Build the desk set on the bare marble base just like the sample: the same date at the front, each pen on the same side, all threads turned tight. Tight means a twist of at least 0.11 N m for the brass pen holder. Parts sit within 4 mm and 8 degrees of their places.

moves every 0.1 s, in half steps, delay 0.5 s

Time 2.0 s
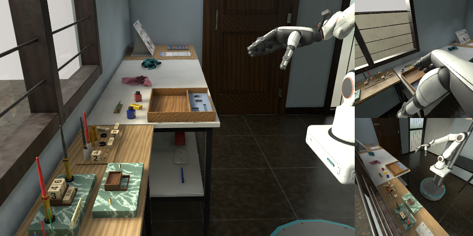C523 R588569567432565466440476577136t521485675i530648677m506649678r482650673l460647646e653498471

hold
B503501500
B512505500
B524510500
B536515500
B545519500
B551522500
B555523500
B559524500
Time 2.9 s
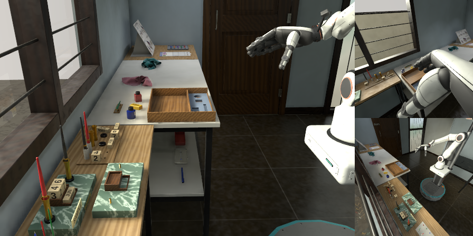C523 R586569565431564466440476577136t521484675i530648677m506649678r482650673l460647646e652498470

B558524500
B555523500
B549520500
B541517500
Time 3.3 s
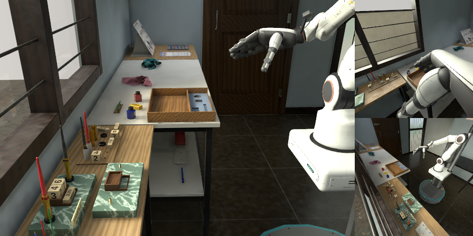C523 R565569556431565466440476576136t521484675i530648677m506649678r482650673l460647646e633498462

B532513500
B520509500
B508503500
hold
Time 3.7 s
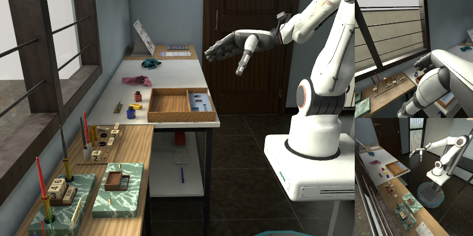C523 R540569545432565466440476576136t521484675i530648677m506649678r482650673l460647646e608498451

hold
hold
hold
hold
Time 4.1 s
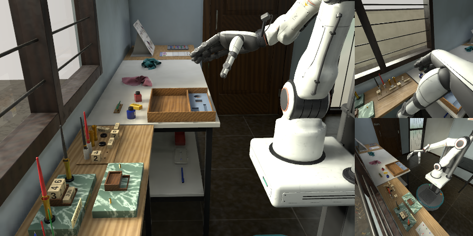C523 R528569540432565466440477576136t521484675i530648677m506649678r482650673l460647646e594499445

Ri499500500m500493500r500499500
Ri496500500m500459494r500474501l501492504
Ri494500500m501425465r501432485l504456508
Ri493500499m503430440r503414443l509417484
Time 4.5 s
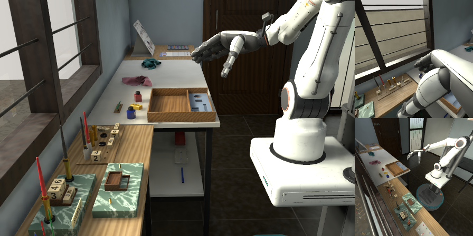C523 R529569541432565466440476576136t521484675i530648677m506649678r482650673l460647646e594498445

Rm504462440r503444429l509423443
Rr502481445l506462434
Rl501494464
Rm500499496r501500493l500502487
Rt500502500i500499500r500501497l500501495
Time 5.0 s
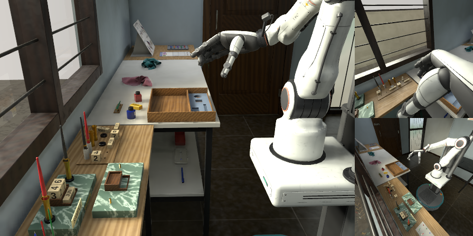C523 R529569541432565466440476576119t521485675i526648677m505600667r482614672l462630653e594498445

R496500500t500507501i500494500m500500499
R490502502500498500500t500512501i500492500r500500499
R478506503502498498500t500515501i500492499
R466508505506500496500t500513500i500491499
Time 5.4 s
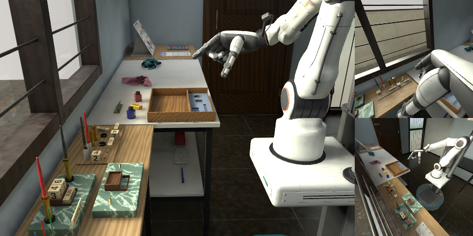C523 R529569541432565466440476577097t521484675i521643678m509562607r486557597l470554589e594499445

R450514504508500496500t500512500i500489500
R436518503508498496500t500512500i500488500
R418524506508498494500t500512500i500488500
R406526508506500492500t500511500i500489495
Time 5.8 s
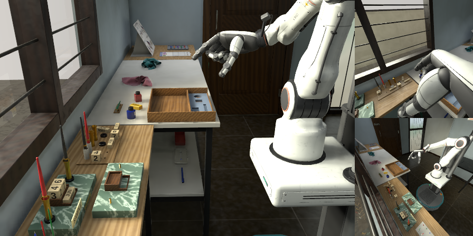C523 R528569541432565466440476576085t522492676i522636679m509562605r486557594l469555585e594498445

R398528508506504492500t500509496i500488487
R396530505506506492500t500509490i502488480
R398530504506508490500t501510483i502489485
R400530502506510490500t500506488i502490493
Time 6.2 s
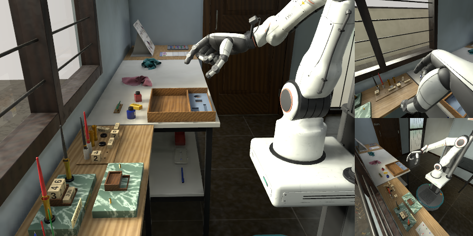C523 R517572542435568468437475574061t522509677i522622678m509562606r486557594l469555584e600497449

R400532500507514488500t500503490i500497498
R400536496507516486500t501507494i500496500
R398536494507518484500t500505499i500498499
R400538492507520484500t500505501i501492497m500500497r500500498l501500498
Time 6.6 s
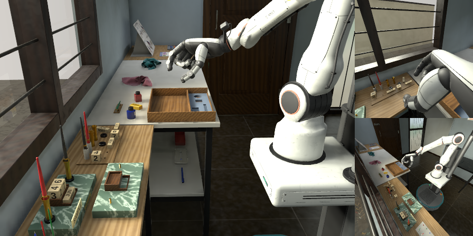C523 R496579543440574470435477572038t522524672i522604664m509562606r486557594l469555584e603494462

R410534488507520484500t500500499i500498500m500500501r499500500l501500500
R419534484505520482500t501500497m500500501r500500501
R423530485505522480500r500500501l500500501
R421532483505526478500t501505499
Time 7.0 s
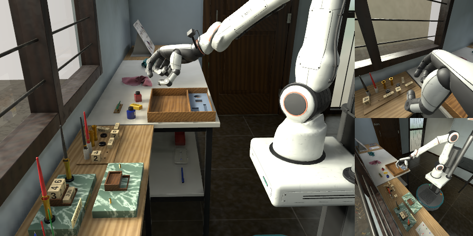C523 R474587544446581477438480576026t523532657i524596657m509562606r486557594l469555584e597492475

R423538479505526476500t501508498i501493497m500500498r500500498l500500498
R429542475505526476500t501504500i500500499m500501500r500501500l501500500
R441544473505528476500i500502500m500500501r500500501
R451544472503526476500r500500501
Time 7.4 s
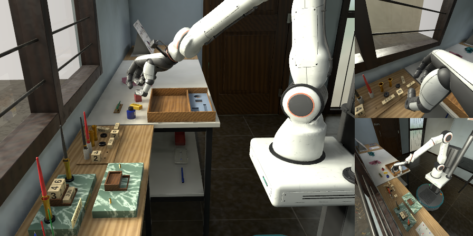C523 R455597542455588487447485583020t523536656i524592656m509562605r486557594l470555584e583493484

R459546472501526476500
R467546475501526474500
R477542479501522476500
R487536483499518480500
